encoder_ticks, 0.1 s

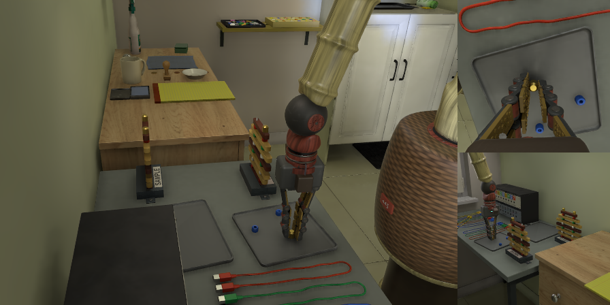R joints -10 15 46 100 -1 19 -79, 473 79 812, -1 0 -100, 100 -1 -1, 13. Torso joints 252. Base. Camera 735 781 1384, -14 -88 -46, -99 14 3
1932,2224,2568,3189,2042,2260,1152,13,252,0,0,2048

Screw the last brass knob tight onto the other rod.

1936,2185,2553,3212,2049,2287,1130,0,252,0,0,2048
